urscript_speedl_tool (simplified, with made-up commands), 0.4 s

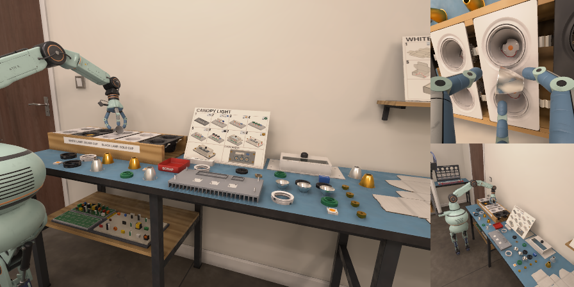R -559 202 1284, 21 92 -32, -50 39 78, 71, tips 0 -43 146, 38 22 146, -38 22 146. Base. Camera 1150, 1 22 98, 100 -3 0

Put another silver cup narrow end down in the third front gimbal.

speedl(in_tool([-0.005, -0.015, 0.005, -0.70, 0.22, 0.20]), a=5)
rq_move(126)
set_thumb([0.000, 0.000, 0.000])
set_index([0.000, 0.000, 0.000])
set_middle([0.000, 0.000, 0.000])
set_base([0.000, 0.000, 0.000])
